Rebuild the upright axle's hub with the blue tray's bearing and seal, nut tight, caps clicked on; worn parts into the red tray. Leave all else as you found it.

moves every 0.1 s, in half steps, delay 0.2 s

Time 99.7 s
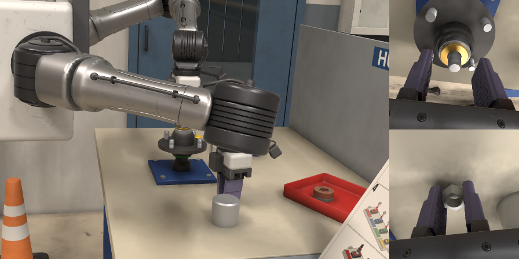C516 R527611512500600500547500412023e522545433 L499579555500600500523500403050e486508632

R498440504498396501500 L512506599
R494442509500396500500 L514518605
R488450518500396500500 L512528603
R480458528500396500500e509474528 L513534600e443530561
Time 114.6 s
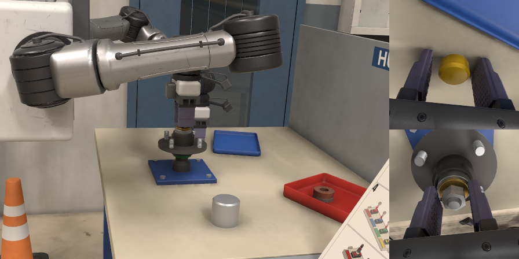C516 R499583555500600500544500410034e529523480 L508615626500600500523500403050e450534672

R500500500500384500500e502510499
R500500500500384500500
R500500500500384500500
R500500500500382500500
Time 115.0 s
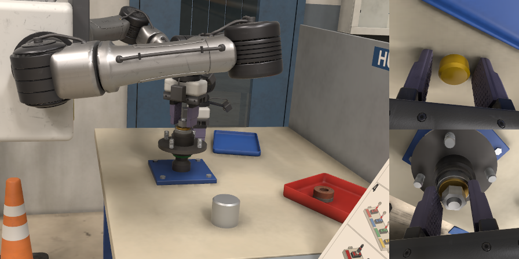C516 R499583555500600500597500476034e530526480 L508616626500600500523500403050e450534672

R500500500500382500500e502508499
R500500500500384500500
R500500500500384500500
R500500500500384500500
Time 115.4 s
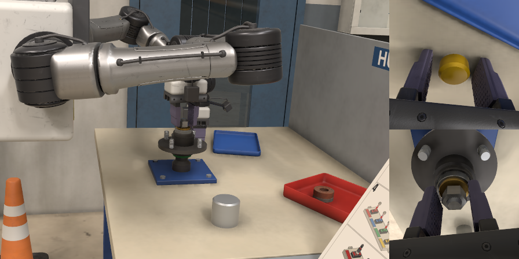C516 R499583555500600500581500559034e530528480 L508615626500600500523500403050e450534672

R500500500500384500500e499506503
R500500500500384500500
R500500500502384499500
R500500500502384499500
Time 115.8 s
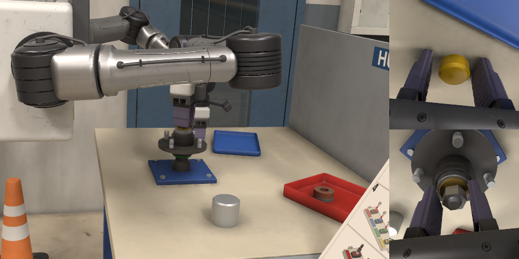C516 R499583555500600500507500600034e530531480 L508616626500600500523500403050e450534672

R500500500500382500500e499504503
R500500500500384500500
R500500500500384500500
R500500500500392500466
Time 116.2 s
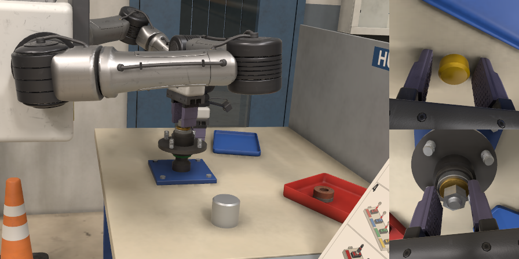C516 R499583555500600500428500569034e531532479 L508615626500600500523500403050e450534672

R500500500500432500500
R500500500500476500500
R500500500500496500500
hold
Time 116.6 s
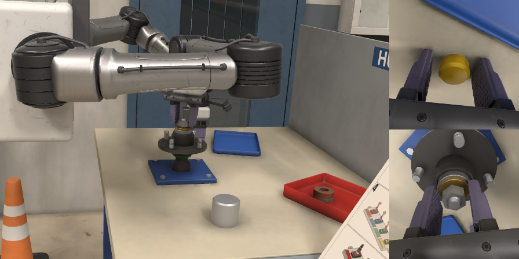C516 R499583555500600500403500524034e531534479 L508615626500600500523500403050e450534672

hold
hold
hold
R500500500500508500500e501492497
R500500500500548500500e501490497
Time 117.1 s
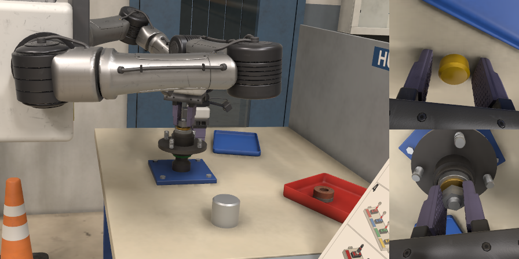C516 R499583555500600500403500524023e531534479 L508615626500600500523500403050e450534672

R500500500500592500500
R500500500500612500500
R500500500500616500500e498488501
R500500500500616500500
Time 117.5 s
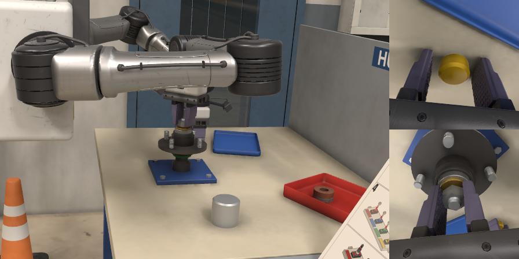C516 R499583555500600500424500564023e531533479 L508615626500600500523500403050e450534672

R500500500500616500500
R500500500500616500500
R500500500500616500500e498490504
R500500500500616500500
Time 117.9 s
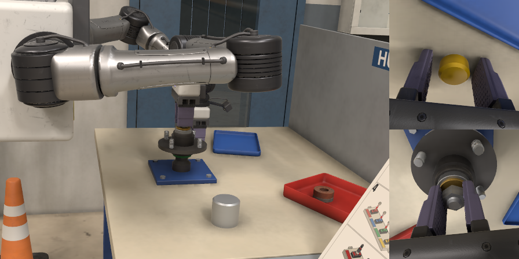C516 R499583555500600500500500600023e531531479 L508615626500600500523500403050e450534672

R500500500500618500500
R500500500500618500500e498488501
R500500500500616500500
R500500500500616500500
